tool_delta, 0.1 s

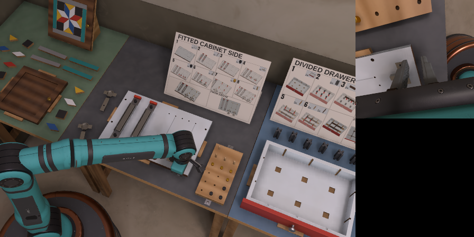R 6 1365 589, -1 100 1, -40 0 -92, 26. Camera 1425, -1 85 52, 100 1 0

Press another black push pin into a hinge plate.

R569514500500501500500
